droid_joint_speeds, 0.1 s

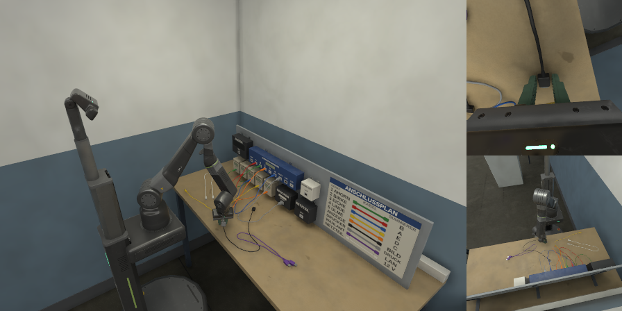R joints 30 48 106 41 35 -130, 384 -150 16, 16 34 -93, -89 45 1, 26. Torso joints 545. Base. Camera -244 -1195 1053, 50 74 -45, 82 -57 -3

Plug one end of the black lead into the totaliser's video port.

[0.00, 0.00, 0.00, 0.00, 0.00, 0.00, 1.00, 0.000, 0.000, 0.000, 0.00]
